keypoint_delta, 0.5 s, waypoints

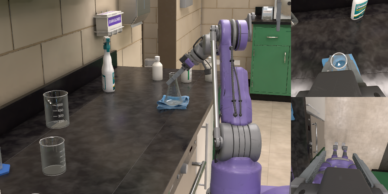R 507 208 1507, 0 100 0, 96 0 -29, 80. L 101 472 1814, -67 71 20, 29 0 96, 35. Camera 578, -1 29 96, 100 2 0

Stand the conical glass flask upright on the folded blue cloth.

R500500500 L510473488497499490502499508
